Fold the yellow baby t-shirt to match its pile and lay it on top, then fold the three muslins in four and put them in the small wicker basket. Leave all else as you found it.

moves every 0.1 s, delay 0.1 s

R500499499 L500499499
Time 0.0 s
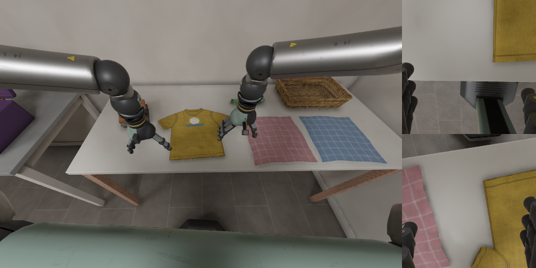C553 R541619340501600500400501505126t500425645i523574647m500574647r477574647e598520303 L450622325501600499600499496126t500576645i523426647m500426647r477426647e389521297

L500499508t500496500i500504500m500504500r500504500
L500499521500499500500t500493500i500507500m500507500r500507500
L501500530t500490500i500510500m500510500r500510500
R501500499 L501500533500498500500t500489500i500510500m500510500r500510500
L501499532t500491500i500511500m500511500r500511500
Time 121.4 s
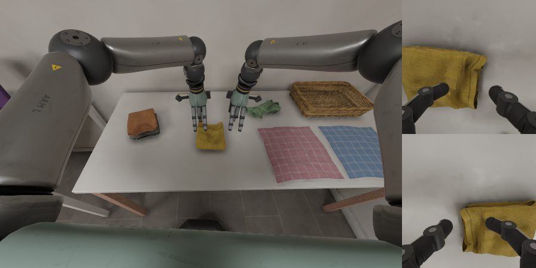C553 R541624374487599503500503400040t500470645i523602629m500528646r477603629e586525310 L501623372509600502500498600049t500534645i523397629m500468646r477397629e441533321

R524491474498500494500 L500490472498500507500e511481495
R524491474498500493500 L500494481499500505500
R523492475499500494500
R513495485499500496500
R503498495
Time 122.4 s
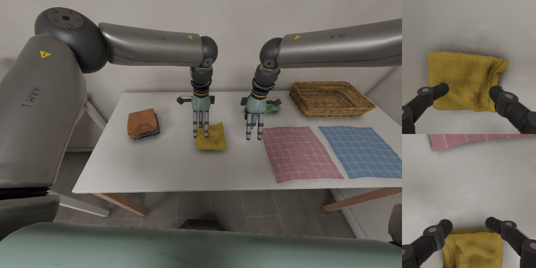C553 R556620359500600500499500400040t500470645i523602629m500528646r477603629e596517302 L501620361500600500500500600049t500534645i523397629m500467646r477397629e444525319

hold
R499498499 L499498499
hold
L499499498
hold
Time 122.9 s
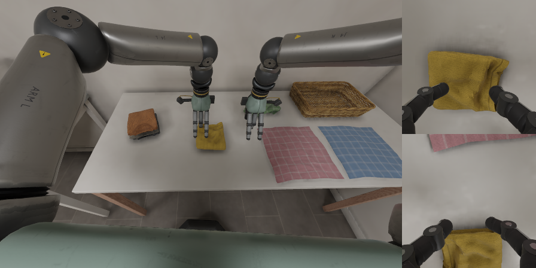C553 R556620359500600500499500400040t500470645i523602629m500528646r477603629e597517302 L501619361500600500500500600049t500534645i523397629m500467646r477397629e444525319

L503504494t500496500m500503500
L509511486t500498500m500502500
L513515479501501500500t500494499i500503502m500508499r500503502
L513517477t500498500i500500499m500502500r500499500
L513517478501500500500t500498500i500499500m500502500r500499500
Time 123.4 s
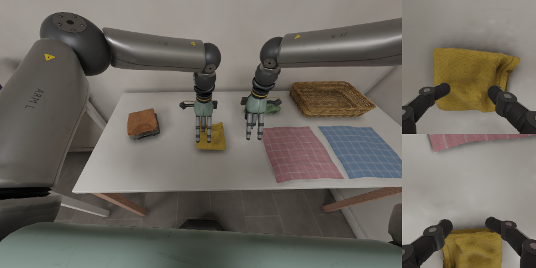C553 R556620359500600500499500400040t500470645i523602629m500528646r477603629e597517302 L505624356500600501501499600044t500532645i523398630m500470646r477398630e445527319

L513517478502500500500t500494499i500501501m500507499r500501502
L513517478t500499500i500499500m500501500r500500501
L514517478501501499500m500499500
L510517483r500499499
L504517491m500498501
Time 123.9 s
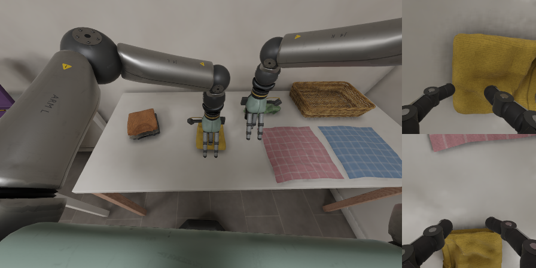C553 R556620359500600500499500400040t500470645i523602629m500528646r477603629e596517302 L512633345500600503501497600036t500528645i523397629m500474646r477398630e448533321

L500517498
L499517500r500498498
L499517499
L499517498
L499513499
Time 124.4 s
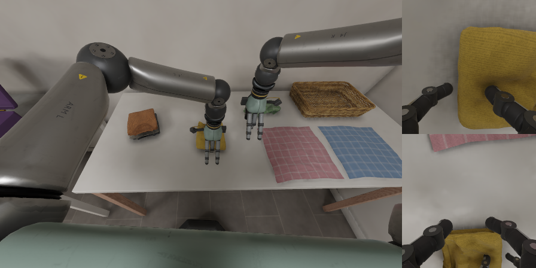C553 R556620359500600500499500400040t500470645i523602629m500528646r477603629e596517302 L514643343500600503501497600039t500529645i523397629m500472647r477399631e450539322

L499508499
L499505499
L499504499
L499503499
Lt500502501
